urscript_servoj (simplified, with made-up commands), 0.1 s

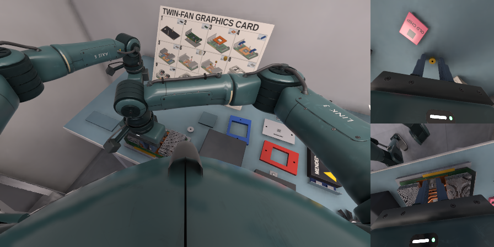R joints 76 -3 -91 96 75 -91 -57, 321 110 46, 0 1 -100, 41 91 1, 19. L joints 83 24 -100 58 -89 77 -49, 589 187 16, -1 1 -100, 99 10 0, 32. Torso joints 358. Base. Head 0 54. Camera 102 0 474, 58 0 -81, 0 -100 0
right: servoj([1.3199, -0.0608, -1.5963, 1.6681, 1.3163, -1.5804, -0.9885])
right: rq_move(210)
left: servoj([1.4572, 0.4132, -1.7440, 1.0157, -1.5488, 1.3394, -0.8582])
left: rq_move(182)
set_torso([0.358])
set_base([0.000, 0.000, 0.0000])
set_head([0.0008, 0.9493])

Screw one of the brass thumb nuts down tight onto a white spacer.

left: servoj([1.4584, 0.4204, -1.7452, 1.0308, -1.5555, 1.3313, -0.8489])
left: rq_move(233)
set_base([0.000, 0.000, -0.0001])
